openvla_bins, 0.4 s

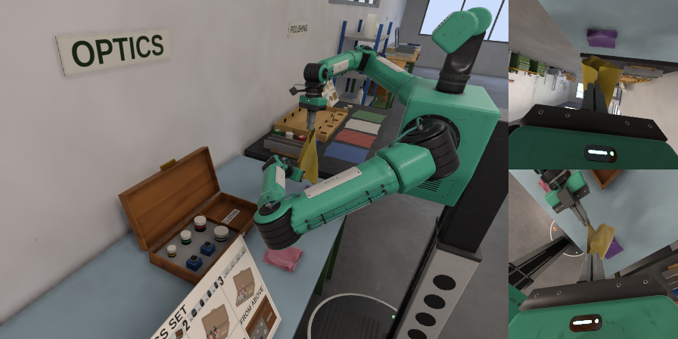R 226 -172 1235, -3 93 36, -54 -32 78, 2. L 189 17 1264, 56 11 82, -75 -36 56, 2. Base. Camera 829, 6 -87 -48

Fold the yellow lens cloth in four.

128 128 128 128 128 128 0 128 128 128 128 128 128 0 128 128 128
